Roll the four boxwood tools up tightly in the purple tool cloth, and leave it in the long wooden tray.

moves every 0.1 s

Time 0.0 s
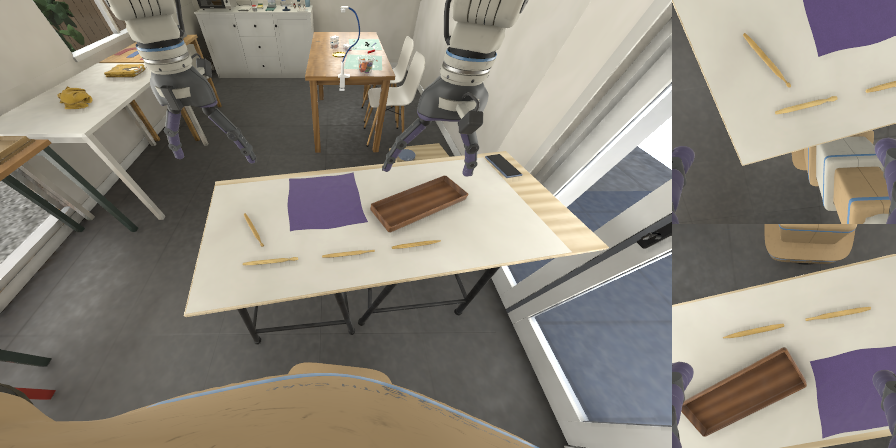C551 R541568338500600500400500510126t500426646i500574647e564495285 L439568349500600500600500490126t500575646i500426647e418494297

R501499498 L501499498
hold
hold
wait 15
R501501496500499500500t500501500i500499500 L502500497500499500500t500499500i500501500
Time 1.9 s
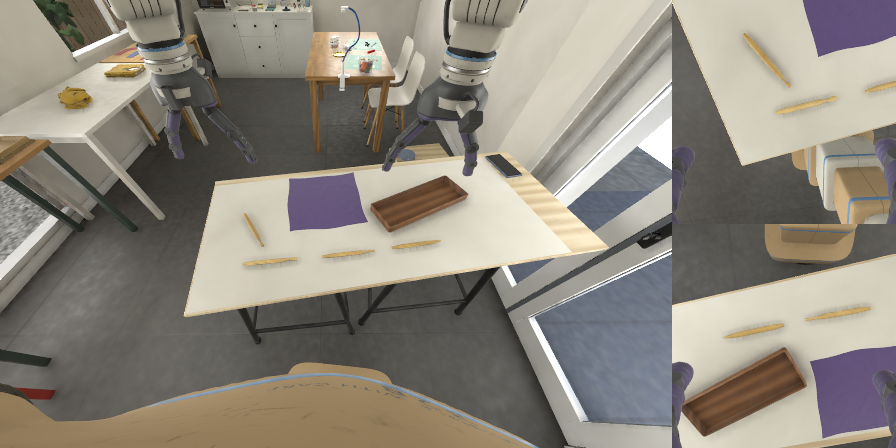C551 R541568338500600500400500510126t500426646i500574647e563495285 L439568349500600500600500490126t500575646i500426647e418494297

R502510491500494500500t500512500i500488500 L508508493500495500500t500488500i500512500e500502502
R503520485500489500500 L515518489500490500500e497505503
R503527480500485500500t500511500i500489500 L522526485500485500500t500489500i500511500
R503531477500482501500t500507499i500490499e526506503 L526531483500482500500t500493499i500510499
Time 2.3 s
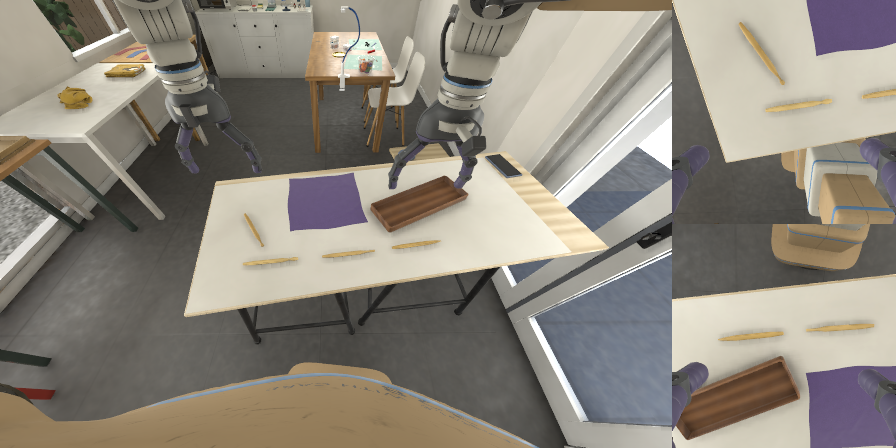C551 R542575333501600500400501496108t500437646i500562647e571496286 L444575346500600500600500504108t500563646i500438647e416496298

R503533477500480501500t500506500i500489500 L527533482501481500500t500494500i500511500
R503532477500481500500t500505500i500489500 L527532482501481500500t500495500i500511500
R502532477500481500500t500506500i500488500 L527533481500480499500t500494500i500512500
R502532477500481501500t500507500i500489496 L526532482500481499500t500493500i500512496
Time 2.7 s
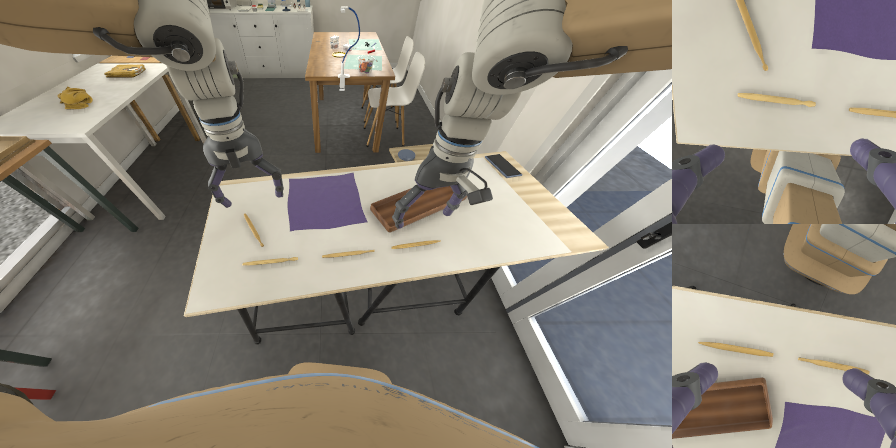C551 R542590324500600500405500468089t500444646i500549647e580500288 L455589339499600500595500531089t500556646i500450647e416504304

R503533477500481501500t500508500i500489492 L527533482500481499500t500492500i500512492
R503532478500482500500t500508500i500487485 L527532482500481500500t500492500i500513485
R503532478500482500500t500508497i500488487 L526533482500481500500t500492498i500512487
R503532478500481500500t500508494i500489491e502514506 L526533482500481499500t500492495i500511492
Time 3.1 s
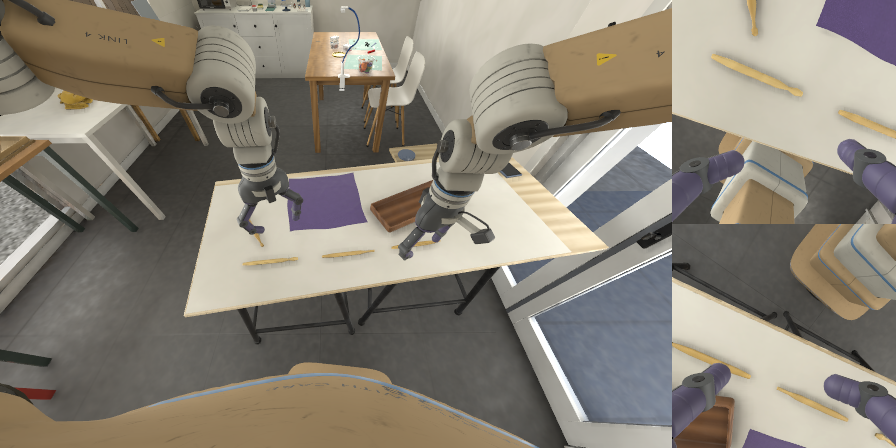C551 R543604315500600500417500443062t500454646i500533634e584506290 L466604332499600500583501556062t500546646i500467634e422514309

R503533477500481500500t500508491i500490496 L527533482500481499500t500492492i500510497
R502532477500481500500t500511488i500494499 L525532483500481500500t500490488i500506499
R502532477500481500500t500511489i500495500 L526533482501480500500t500489488i500506499
R502532478500481500500t500509493i500496500 L526533482501481500500t500491492
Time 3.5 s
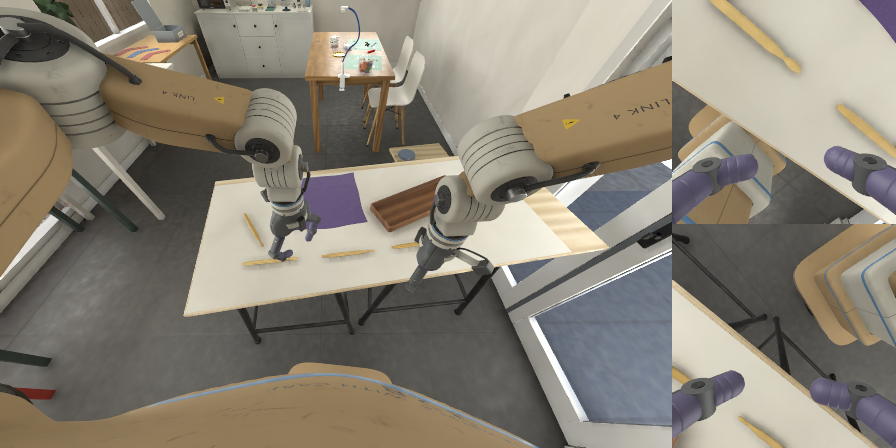C551 R544618306500600500437500423040t500467633i500524630e584513293 L477618325499600500564500577041t500533634i500476631e431525312

R502532478501481500500t500506497 L526533482500481499500t500493496i500503500
R502532478501481500500t500505499e503530508 L526533483500481499500t500494499
R502528480500484500500t500505500e506534507 L522527485501484500500t500495500
R502524483500487500500t500505500e506531505 L518522487501487500500t500496500
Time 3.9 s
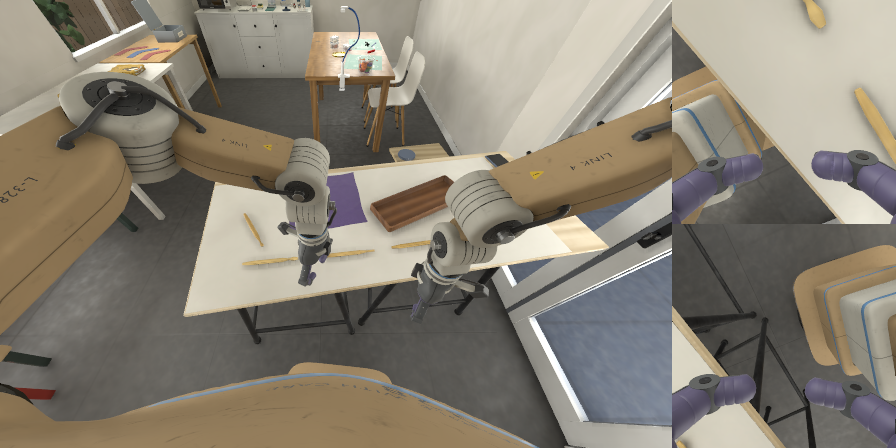C551 R545632298500600500459500409030t500475630i500521630e585525296 L488632318499600500541500591030t500525630i500479631e442537312

R501513490500492500500t500507498i500494497e504519502 L510512492t500495499i500505498
Rt500501499i500497499 L502503497500498499500t500498500i500501500
Rt500504497i500490496 Lt500497498i500506497
R499498499t500499501i500503502 Lt500500501i500498501
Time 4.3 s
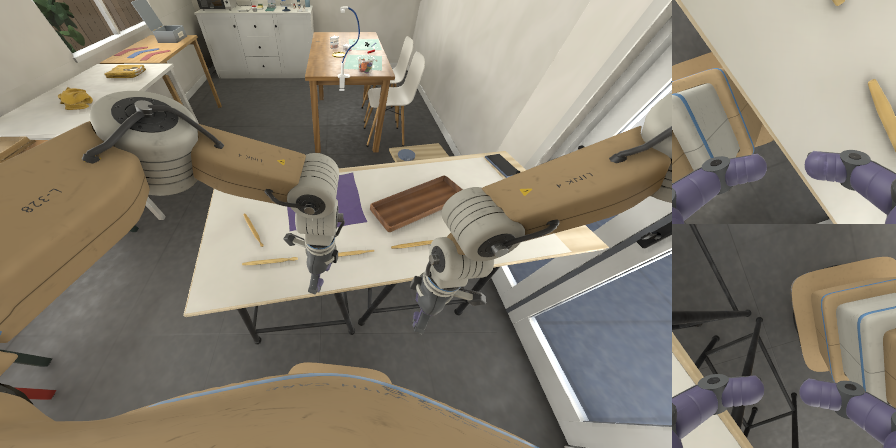C551 R545636296500600500466500406022t500479629i500517629e585530297 L491636317500600500535500594023t500521629i500481630e444540312

hold
Lt500501501
L499498498
R499498498
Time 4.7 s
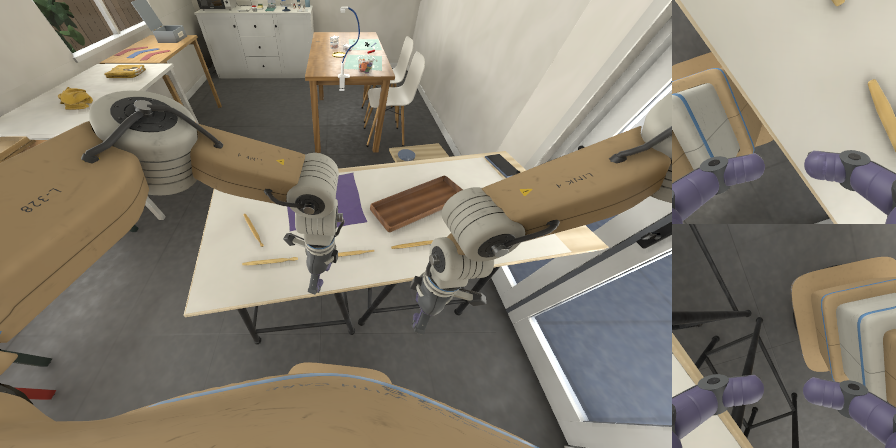C551 R545636296500600500466500406025t500479630i500520631e585530297 L491635317500600500536500593025t500521630i500480631e444540312

hold
L499498499
hold
hold
B502500504
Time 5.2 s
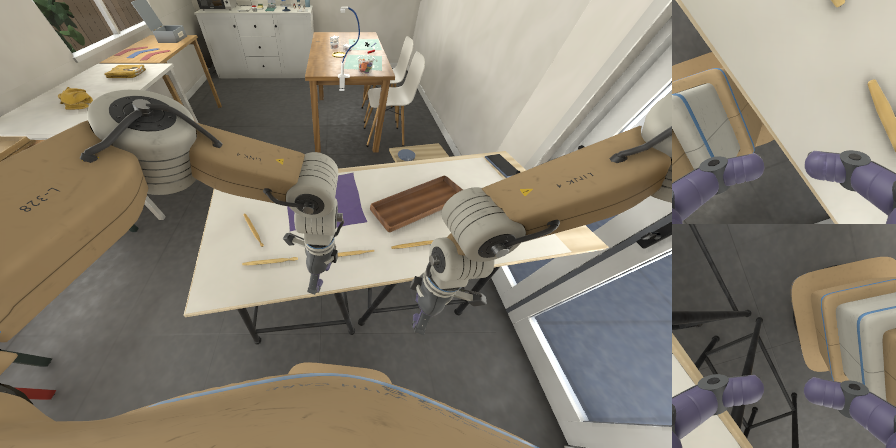C551 R545636295500600500466500406025t500479630i500521631e585530297 L491635317500600500536500593025t500522630i500480631e444539312

B507500514
L499499499 B514499529
B521499544
B527499556
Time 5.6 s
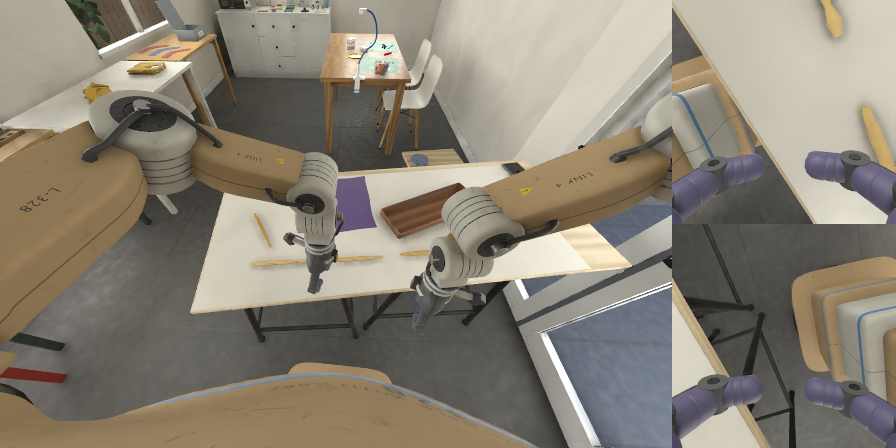C551 R545636296500600500466500406025t500479630i500521631e585530298 L490635317500600500536500593025t500522630i500480631e444540313

B532499566
B534499570
B535499574
B535499573
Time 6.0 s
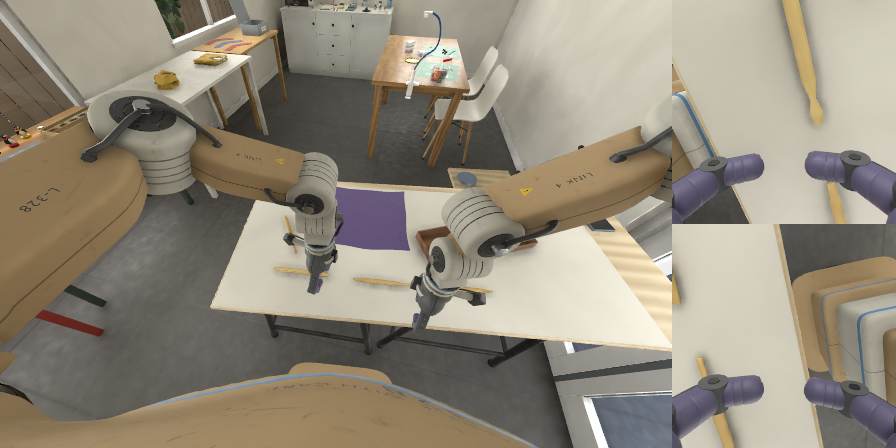C551 R545636296500600500466500406025t500479630i500521631e583530301 L490635317500600500536500593025t500522630i500480631e442539312

B532499565
B528499556
B521500543
B514500529
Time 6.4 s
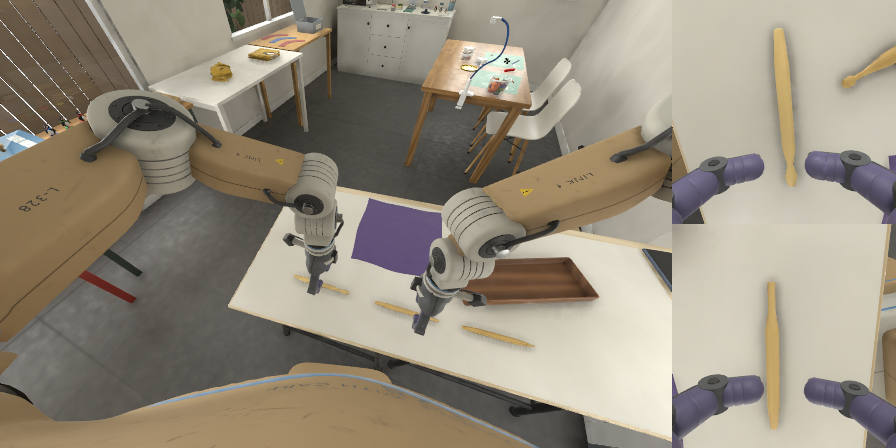C552 R545636295500600500466500406025t500479630i500521631e585530296 L490635316500600500536500593025t500522630i500480631e444539311

B507500514
hold
hold
hold
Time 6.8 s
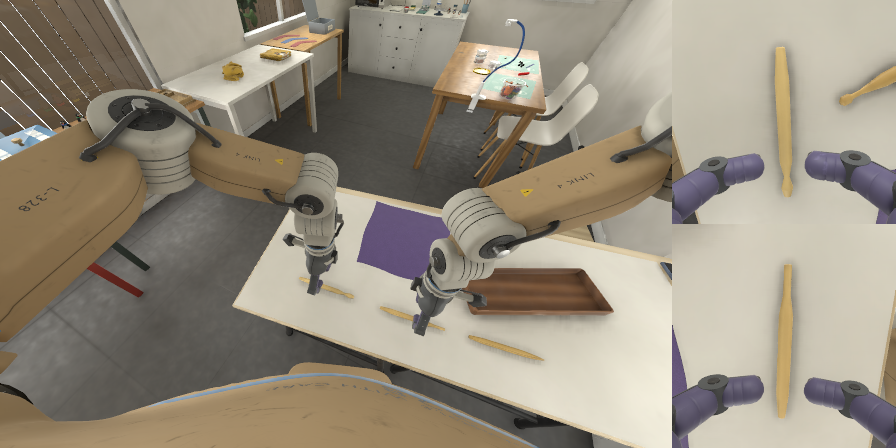C551 R545635295500600500466500406025t500479630i500521631e585530297 L491635316500600500536500593025t500522630i500480631e444539312

hold
hold
L499499499
hold
hold
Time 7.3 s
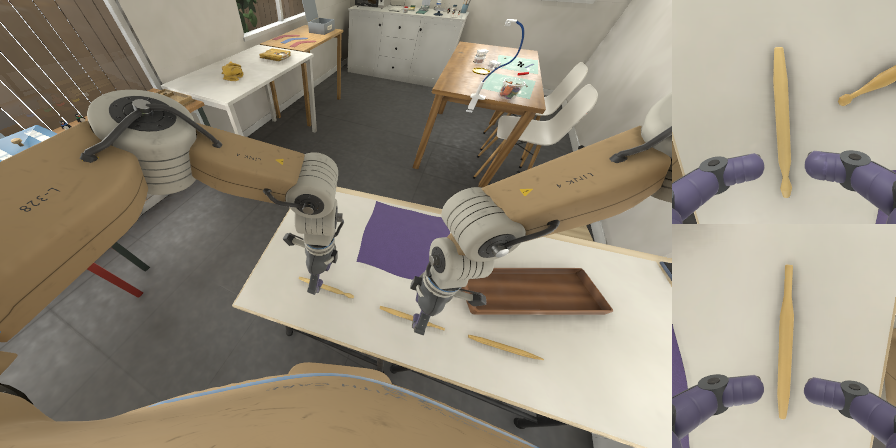C551 R545636295500600500466500406025t500479630i500521631e585530297 L490635316500600500536500593025t500522630i500480631e444539312

hold
R499507498 L500507498
R499515498e503520501 L501516498
R500521497e505527501 L502522497
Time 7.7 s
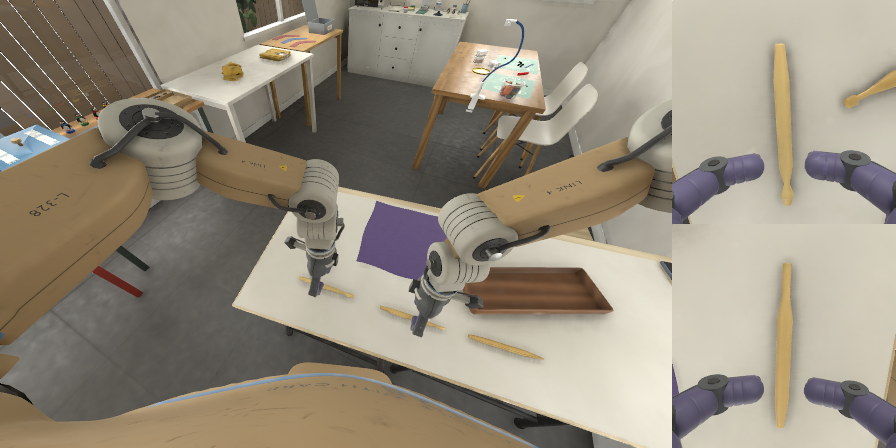C551 R545639295500600500466500406025t500479630i500521631e586532297 L491639316500600500536500593025t500522630i500480631e445541312

R500522498 L502523497500499500500
R500518498 L501518498
R500515498 L500515498
R499508499 L499508499
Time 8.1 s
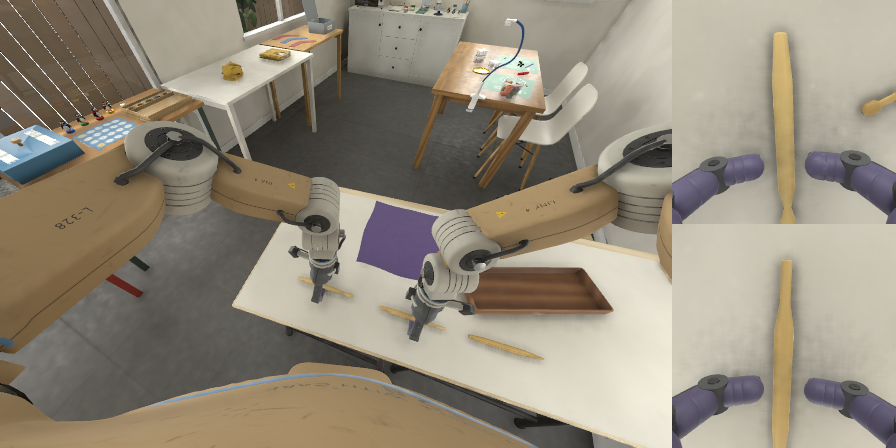C551 R545647295500600500466500406026t500479630i500521631e585541297 L491647316500600499535501594025t500522630i500479631e447548310

L499502499501500500500
L499499499
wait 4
R499498499
hold
hold
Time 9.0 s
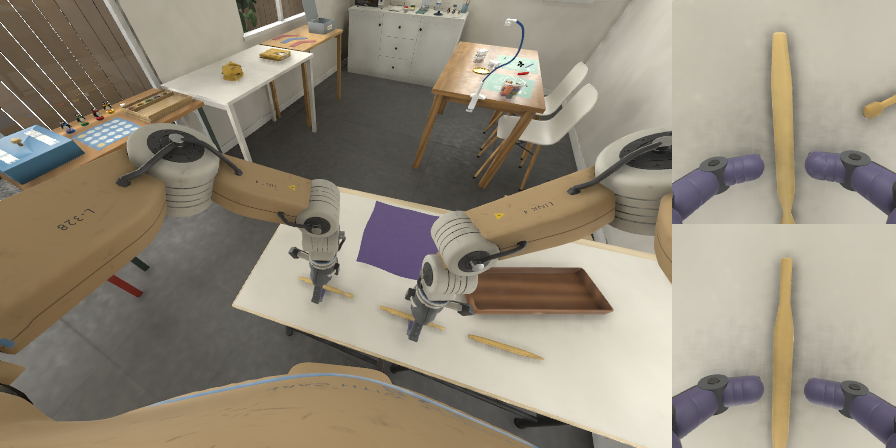C551 R545648295500600500466500406026t500479630i500521631e585542297 L491648316500600500535500594025t500522630i500479631e447548310

hold
R499500499 L499500499
R499502499 L499502499
R500504499 L500504499
R500505499 L500505499
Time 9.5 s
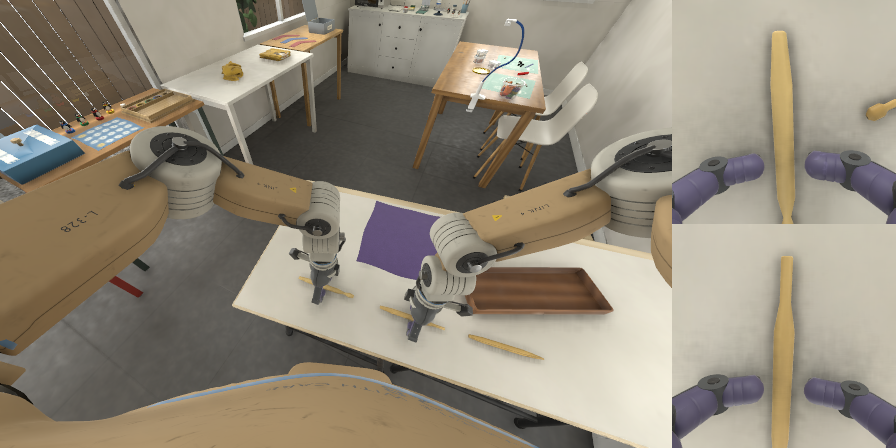C551 R545649295500600500466500406026t500479630i500521631e585543297 L492649316500600500535500594025t500522630i500479631e447549310

R500505499 L499505499
R499504499e502507499 L499505499
R499504499e504510498 L499504499
R499499499e500501500 L499499499
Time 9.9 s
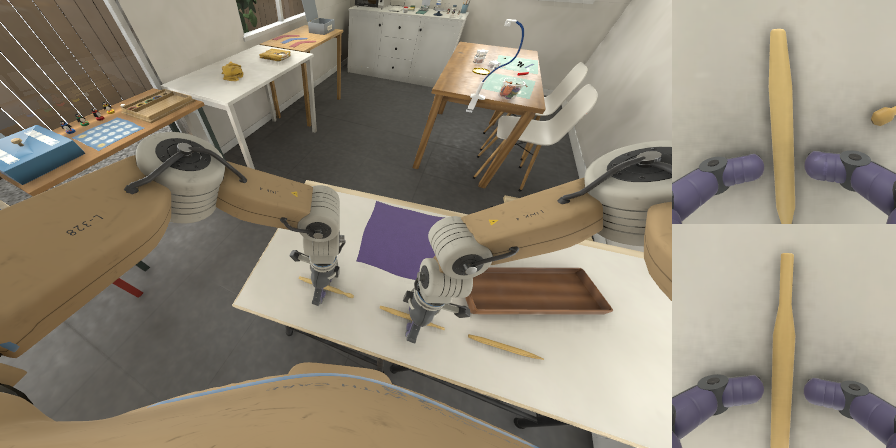C551 R545651295500600500466500406025t500479630i500520630e586546297 L492651316500600500535500594025t500521629i500479630e448551310

R500497499
Li500499501
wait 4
R499500499
R499503499 Li500499501
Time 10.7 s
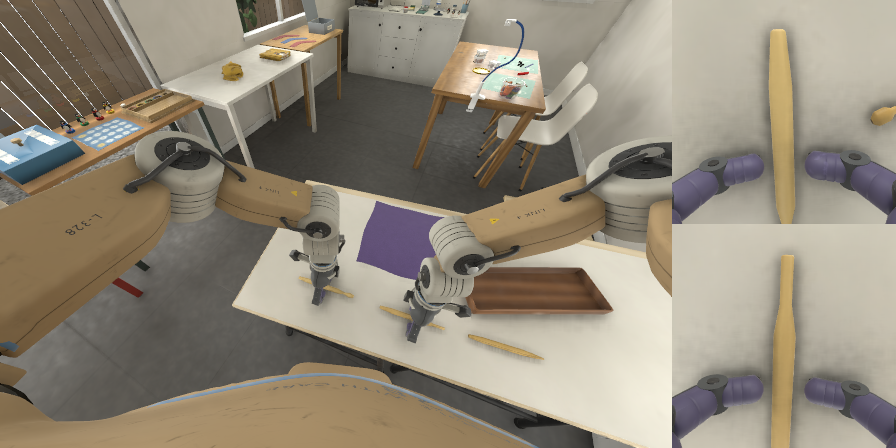C551 R545651295500600500466500406026t500479630i500521631e585545297 L491651316500600500535500594025t500522630i500479630e448551310

R499504499
R499498499
hold
Rt500500501 Li500498501
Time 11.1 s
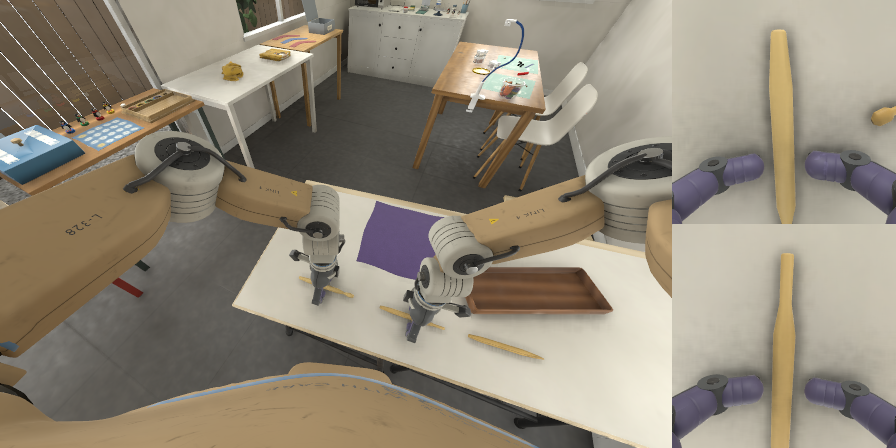C551 R545651295500600500466500406026t500479630i500521630e585545297 L491651316500600500535500594026t500522630i500479630e448551310

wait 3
Rt500505500i500495500 Lt500495500i500504500
Li500505500
Ri500495500
R500500499t500503500i500495500 Lt500497500i500505500
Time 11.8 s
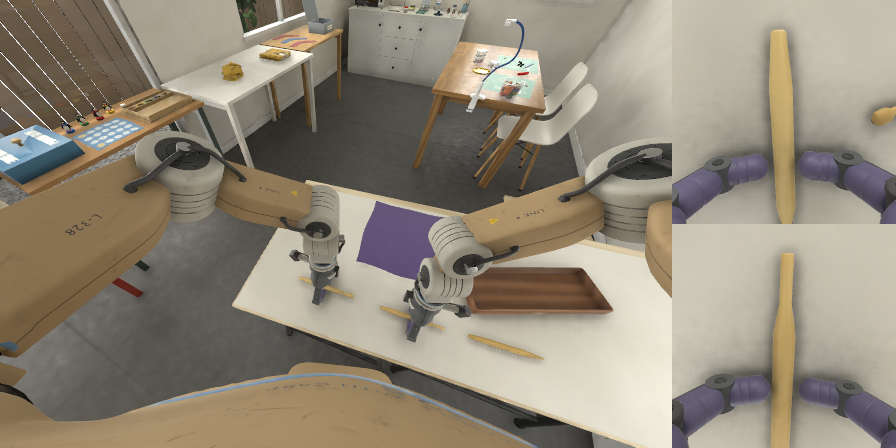C551 R545651295500600500466500406017t500483630i500517631e585545297 L491651316500600500535500594018t500517630i500483630e448551310

Ri500495500 Li500505500
Rt500502500i500495500 Lt500498500i500505500
Rt500503500i500495500 L499500499t500497500i500505500
Rt500504500i500495500 Lt500497500i500505500
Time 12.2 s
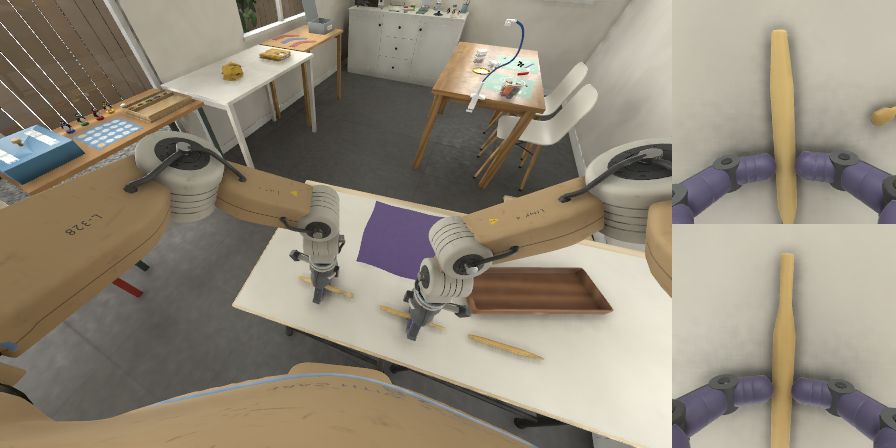C551 R545651295500600500466500406011t500485630i500512630e585545297 L491651316500600500535500594011t500515630i500488630e448551310

Rt500500499i500499499 Lt500501500i500501500
Rt500501498i500496497 Lt500499499i500503498
Rt500503497i500493495 Lt500497498i500506497
Ri500493496 L500499499t500496498i500507496
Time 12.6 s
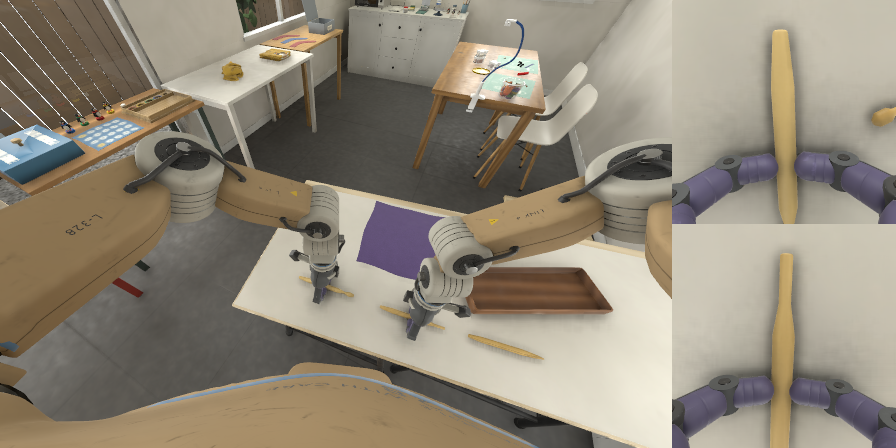C551 R545651295500600500466500406009t500485629i500511629e585545297 L491651316500600500535500594009t500515629i500489630e448551310

Rt500505498i500493497
Ri500494498 L499499499t500495498i500507497
L499500499
R499500499
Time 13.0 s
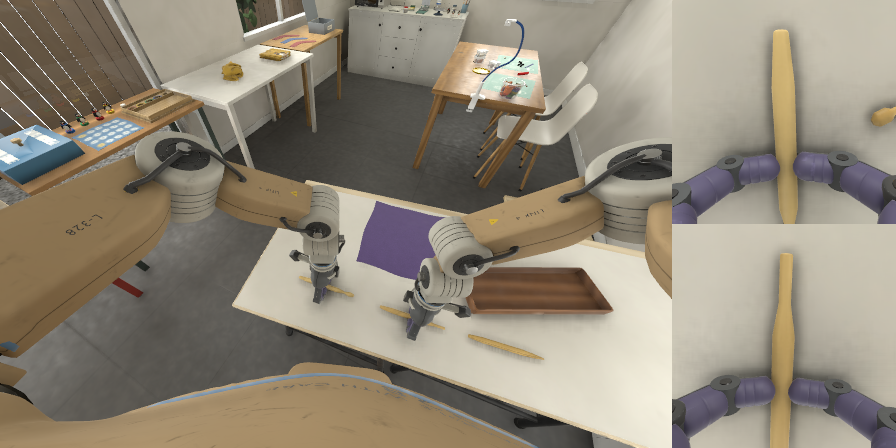C551 R545651295500600500466500406008t500486629i500510629e585545297 L491651316500600500535500594007t500514629i500490629e448551310

Ri500493497
hold
R499499498t500503499i500494498
hold
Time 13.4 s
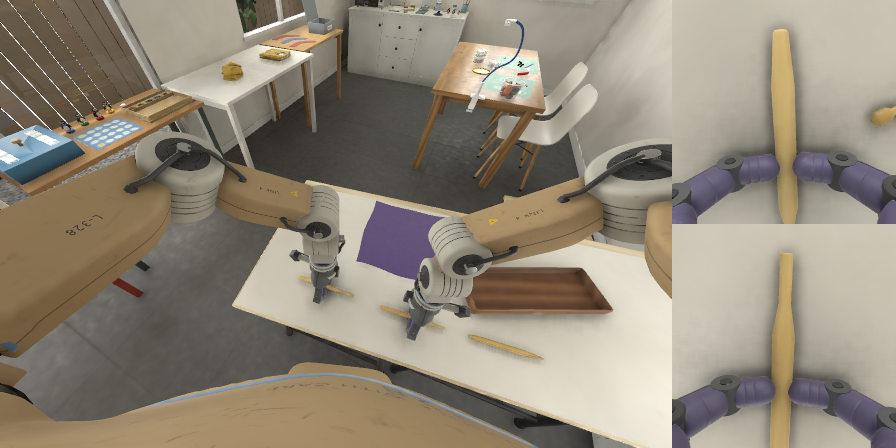C551 R545651295500600500466500406008t500486629i500510630e585545297 L491651316500600500535500594007t500514629i500490629e448551310

hold
R500492499 L499492499
R500484499 L499483499
R499474499 L499473499
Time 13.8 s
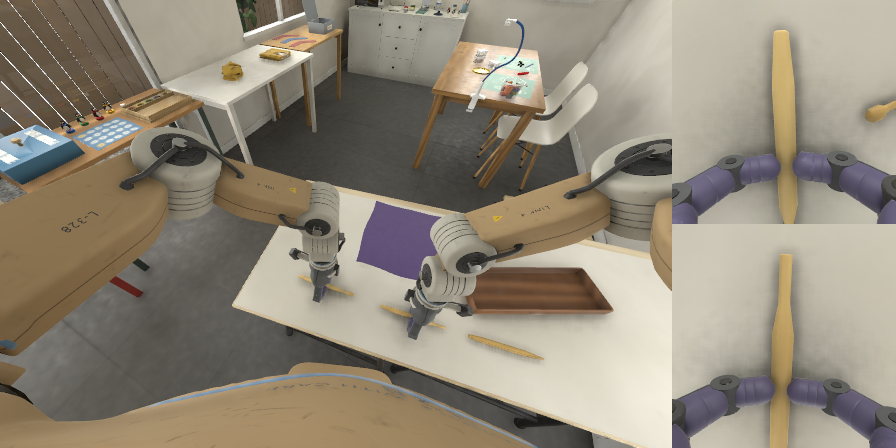C551 R545649295500600500466500406007t500486630i500510630e586543297 L491649316500600500535500594007t500514629i500490629e447549310

R499468501t500505498 L497467500500499500500
R499466513i500493497 L486466507500496500500
R499470526t500506497 L474471516500492500500
R497480539500499500500 L464481524499488500500
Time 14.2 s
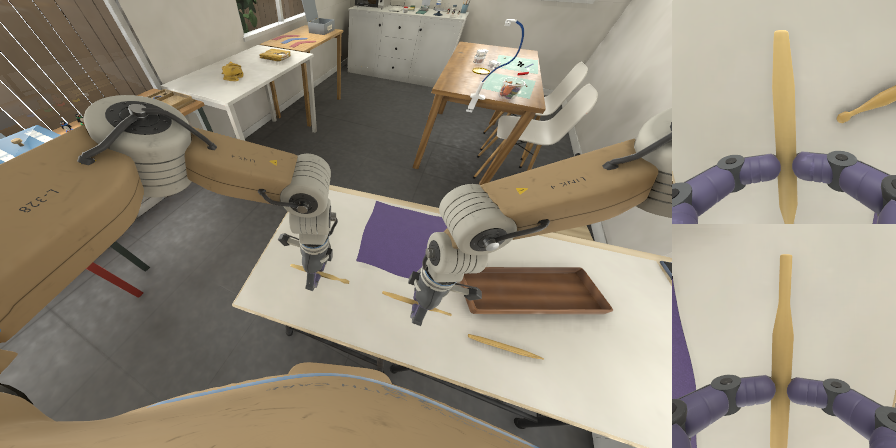C551 R545636301500600500466500406007t500486630i500510630e587533297 L486635320500600501529499596007t500514630i500490630e439540313

R497491546 L459492527499486500500
R498498550e484498504 L456499529500486500500
R498502548500499500500 L457503527500486500500
R498505547 L458506527500486500500
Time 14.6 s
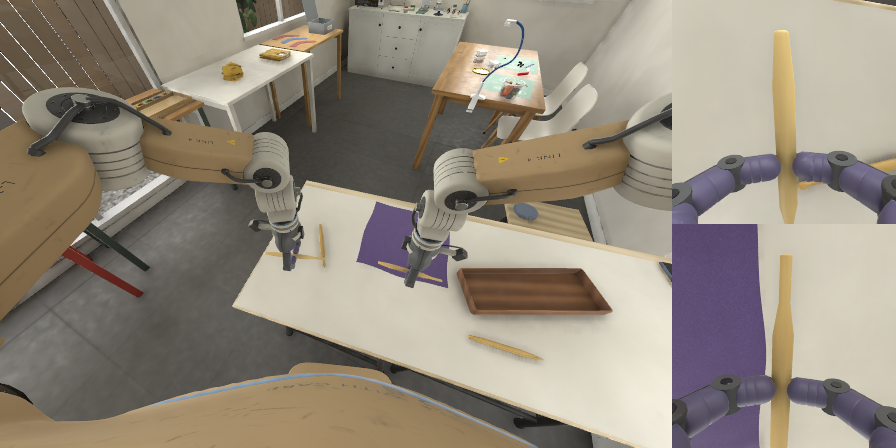C551 R545635321500600499467499406007t500486630i500510630e582533298 L469635331500600500509500600007t500514630i500490630e425539313

R499508543501499500500 L460508525500487501500
R499507535502499500500 L468506520500490501500
R500505526 L477504515500492500500
R501502513 L488502507501496500500
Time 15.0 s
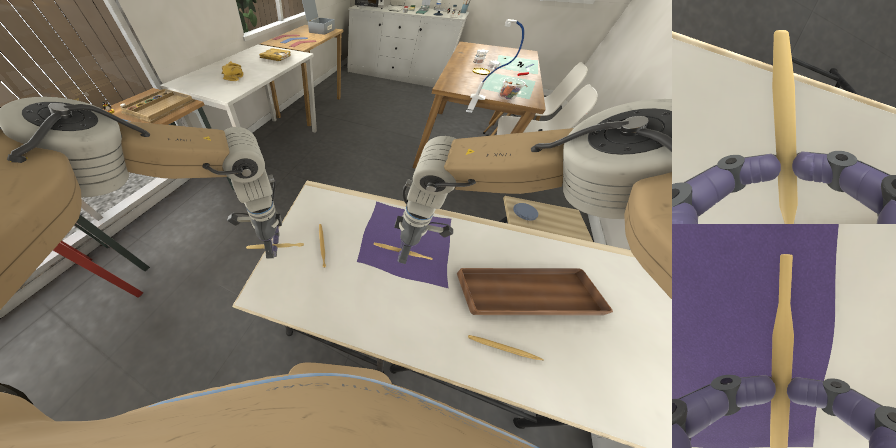C551 R544638336500600499468499405007t500486630i500510630e573538299 L455638341500600499494501600007t500514630i500490630e418541312

hold
hold
hold
L501498499
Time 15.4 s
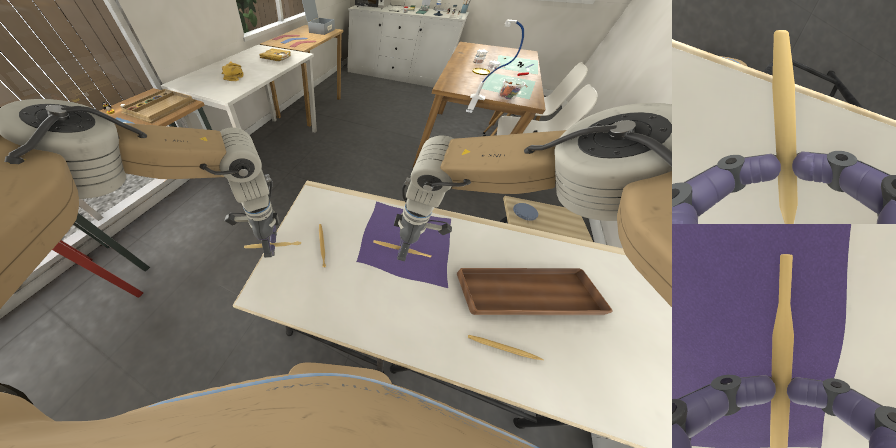C551 R544639338500600500468500405007t500486630i500510630e572538299 L454639341500600500492500600007t500514630i500490630e417542312

hold
L501498499
R501499497
hold
L501498498
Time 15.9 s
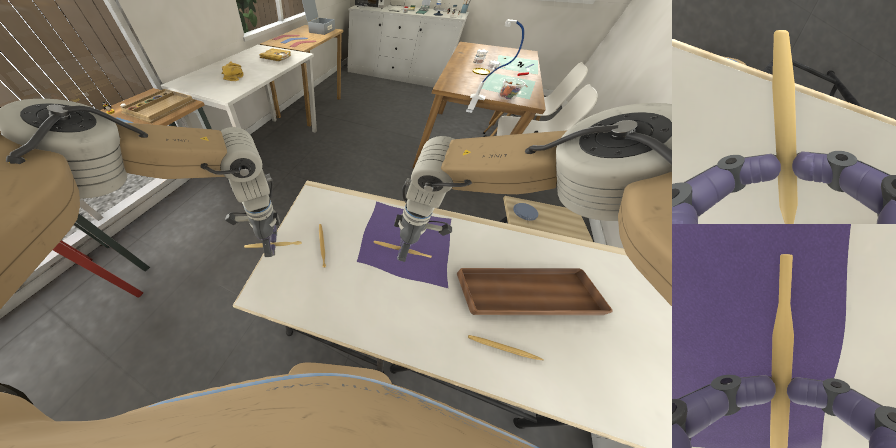C551 R545639337500600500468500405007t500486630i500510630e572538299 L454639342500600500492500600007t500514630i500490630e418542312

hold
hold
R502508495
R504516492
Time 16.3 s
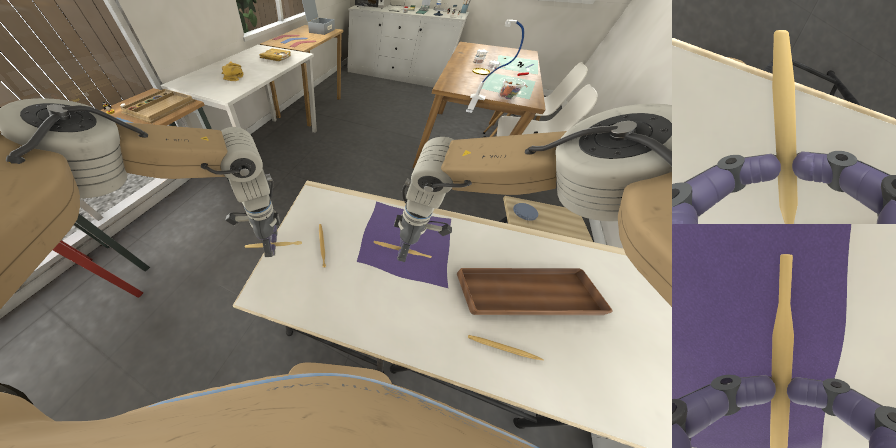C551 R545640337500600500468500405007t500486630i500510630e573539299 L455639342500600500492500600007t500514630i500490630e418542312

R505520492
R504520493500500499500e498520499
R503518495e497522499
R501514497500500500500
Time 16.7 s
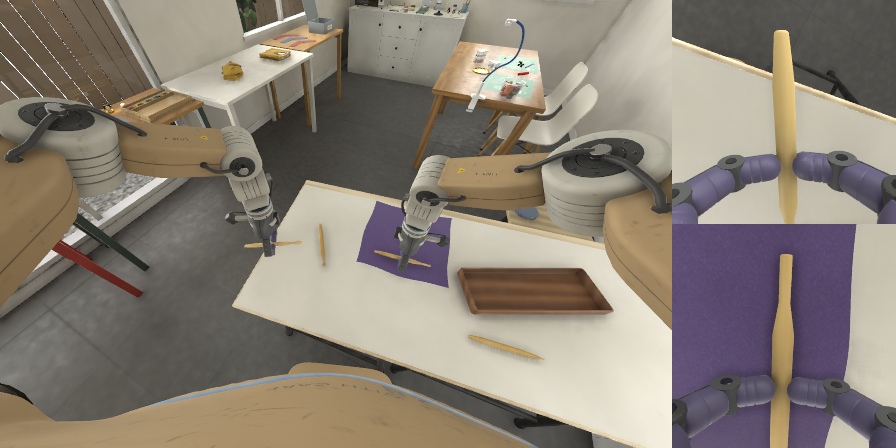C551 R546647335501600500468500405007t500486630i500510630e573546299 L455638342500600500492500600007t500514630i500490630e418541312

R501507498
hold
Lt500495497i500506498
hold
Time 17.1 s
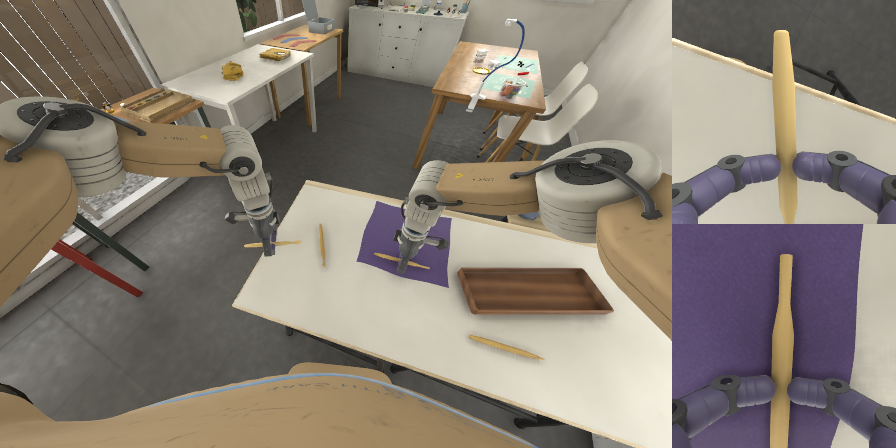C551 R546650334500600500468500405007t500486630i500510630e573548299 L455638342500600500492500600007t500514630i500490630e418541312

Rt500505497i500495497 L501499499
Rt500502499i500498499 L506498502
Rt500499500i500501500 L511498505500499500500
Rt500496500i500503500 L509498504
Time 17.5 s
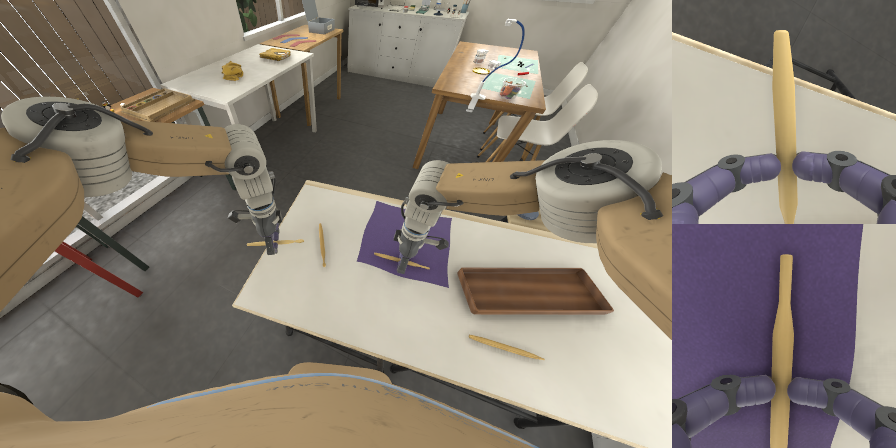C551 R546650335500600500468500405008t500486630i500510630e573547299 L457638343500600500492500600007t500514630i500490630e421541313

Rt500494500i500505500
R500499498t500491500i500511500
R500498498t500495500i500509500
R500491498
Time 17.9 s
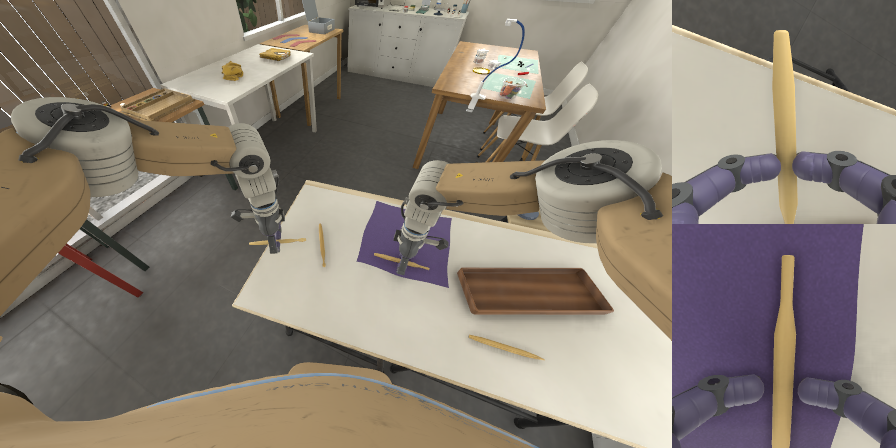C551 R546650334500600500468500405024t500478630i500518630e573547299 L458638344500600500492500600007t500514630i500490630e422542313

R501482498
R500473498
R499467496500499500500
R492468486500495500500
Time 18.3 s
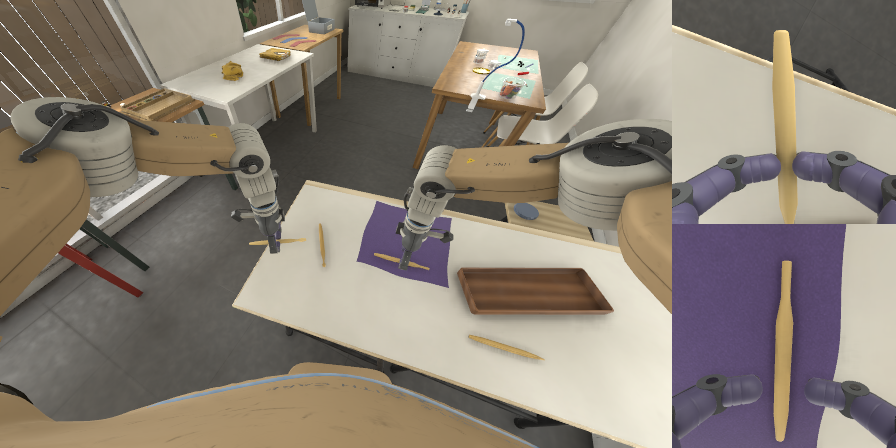C551 R546640334500600500469501405027t500478630i500521630e576540299 L458638344500600500492500600007t500514630i500490630e421541313

R485474474499490500500
R477484464499486500500
R473495459499484500500
R473504457499483500500
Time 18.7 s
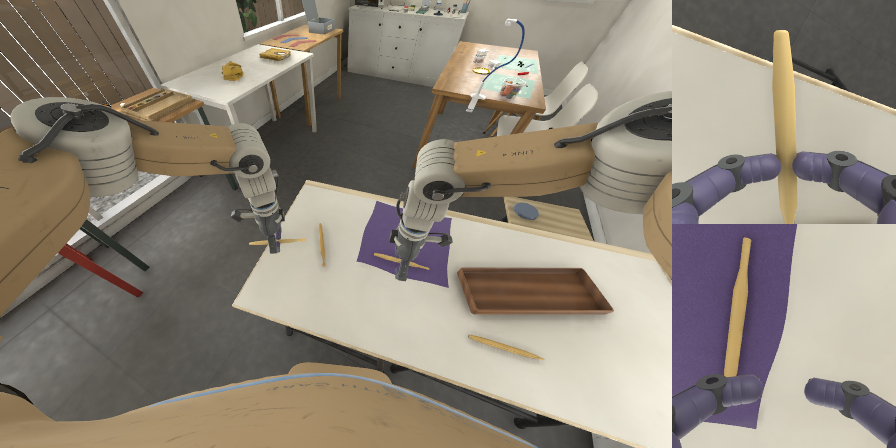C551 R537634321500600500487501401027t500478630i500521630e577535299 L458638344500600500492500600007t500514630i500490630e421541313

R474508459500483500500
R479508467500487500500
R485506476499490500500
R492503486
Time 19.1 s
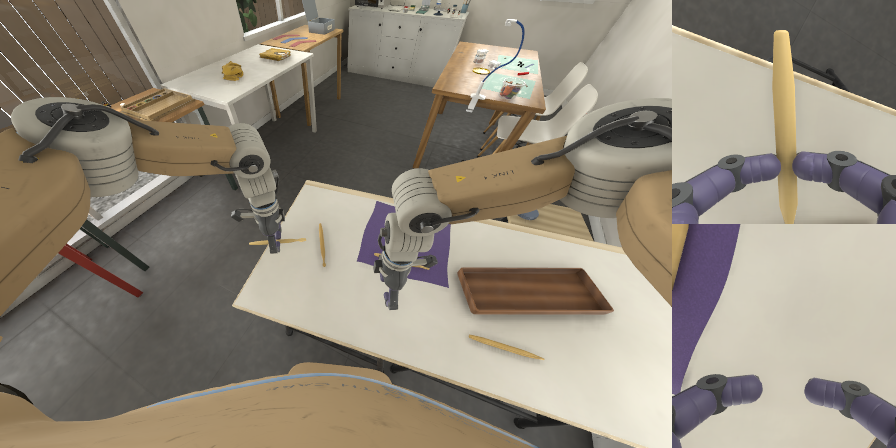C551 R528637308500600500507500400027t500478630i500521630e572537299 L458638344500600500492500600007t500514630i500490630e422542313

hold
hold
hold
R501499499
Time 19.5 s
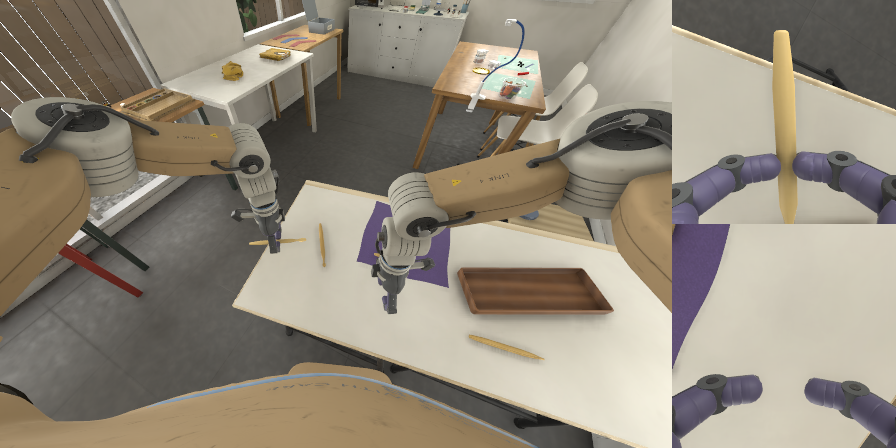C551 R527638307500600500508500400027t500478630i500521630e571538299 L458638344500600500492500600007t500514630i500490630e422542313

hold
L500498498
hold
L500498498
L500499498
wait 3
B500498498
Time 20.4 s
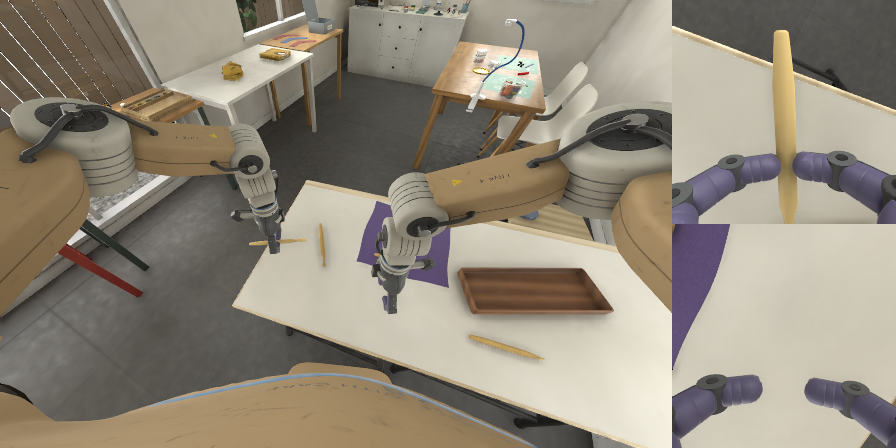C551 R527638307500600500508500400027t500478630i500521630e571538299 L458638343500600500492500600007t500514630i500490630e421542313

B500497496
B500496495
B500495494
B500494493
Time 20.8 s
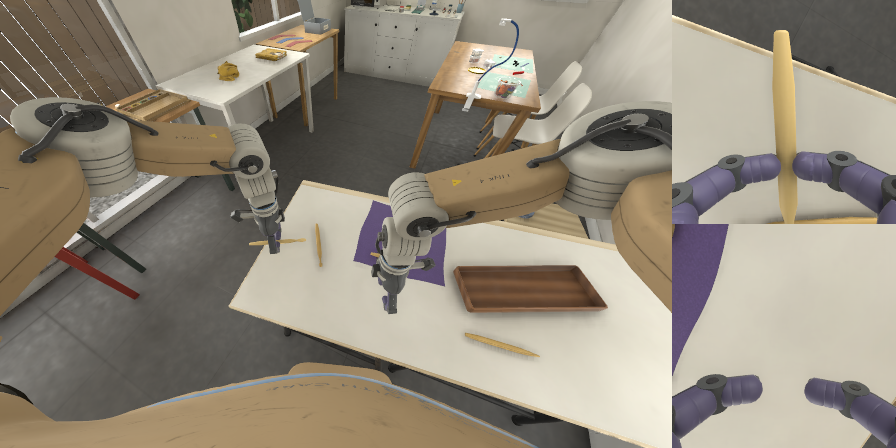C551 R527638307500600500508500400027t500478630i500521630e571538299 L458638343500600500492500600007t500514630i500490630e422542313

B500494491
B500493490
B500492489
B500491488
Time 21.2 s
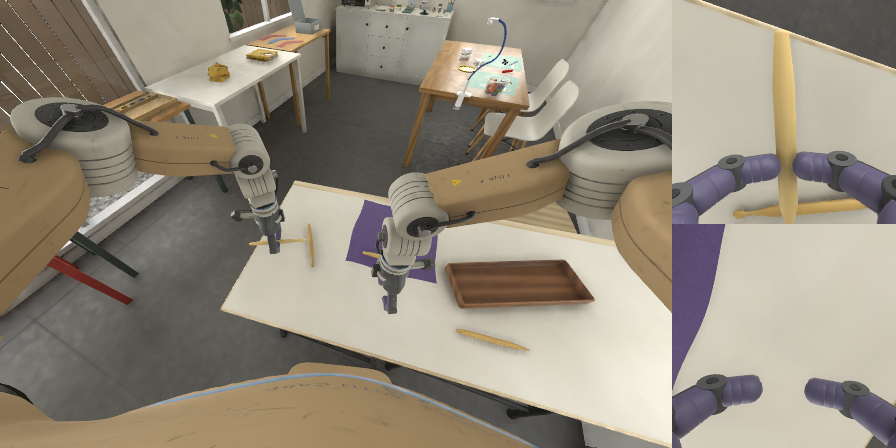C551 R527638307500600500508500400027t500478630i500521630e571538299 L458638343500600500492500600007t500514630i500490630e422542313

B500490487
B500490487
B500489487
B500489486
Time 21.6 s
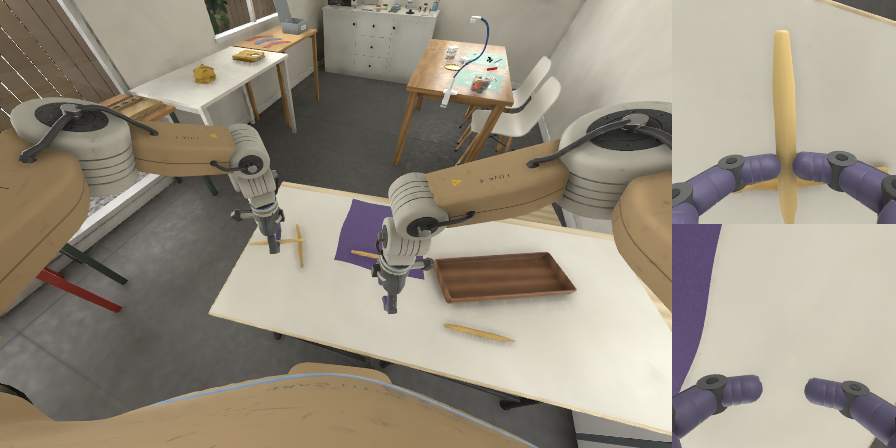C551 R527638307500600500508500400027t500478630i500521630e571538299 L458638343500600500492500600007t500514630i500490630e422542313

B500489486
B500489485
B500489485
B500490486
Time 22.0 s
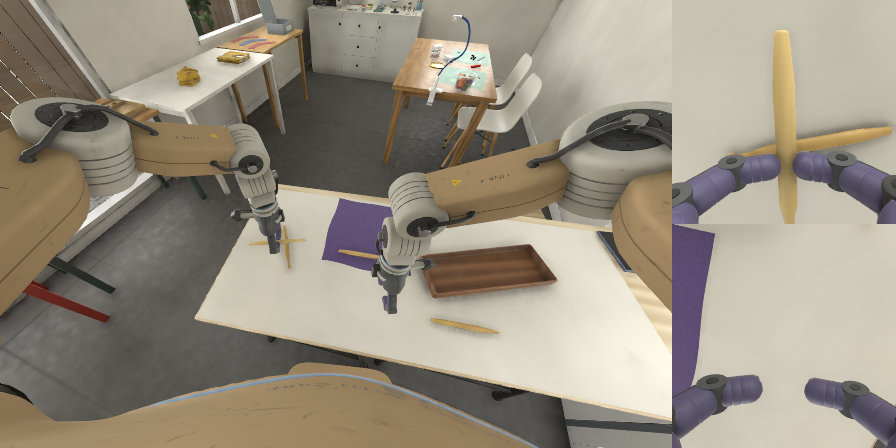C551 R527638307500600500508500400027t500478630i500521630e571538299 L457638343500600500492500600007t500514630i500490630e421542313

B500490487
B500490487
B500490488
B500491488
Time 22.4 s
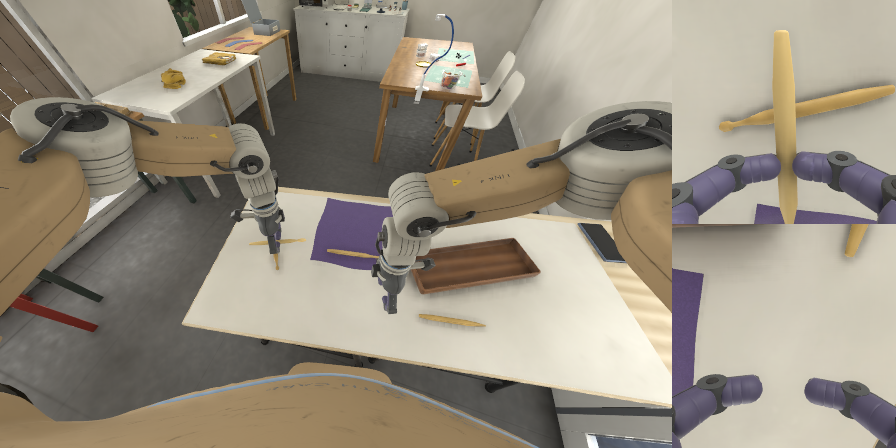C551 R527638307500600500508500400027t500478630i500521630e571538299 L458638343500600500492500600007t500514630i500490630e421542313

B500492489
B500493490
B500493492
B500494493
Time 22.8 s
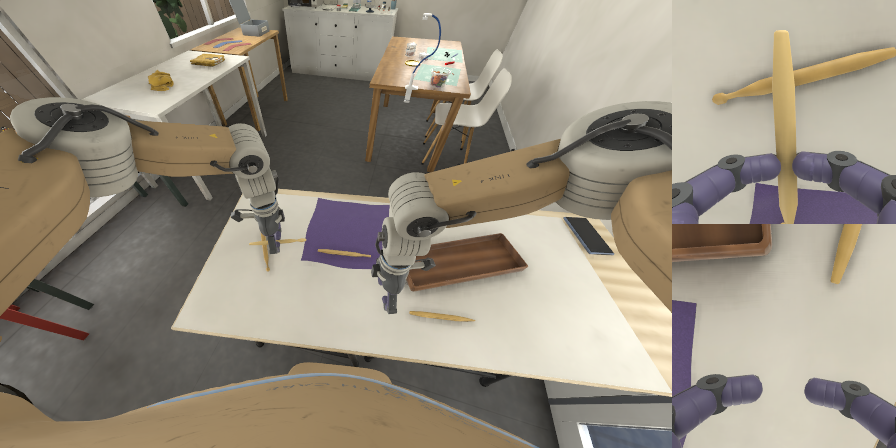C551 R527638307500600500508500400027t500478630i500521630e571538299 L458638343500600500492500600007t500514630i500490630e421542313

B500496494
B500497496
B500498497
hold
